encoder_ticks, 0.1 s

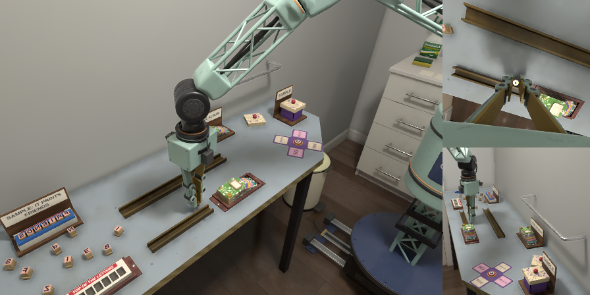R joints 33 62 72 0 46 47, 847 -528 45, 1 -1 -100, -99 -17 -1, 15. Torso joints 158. Camera 1249 4 726, -56 -58 -59, -72 69 1
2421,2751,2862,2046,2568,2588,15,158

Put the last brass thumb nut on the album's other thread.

2428,2713,2916,2044,2553,2511,8,158
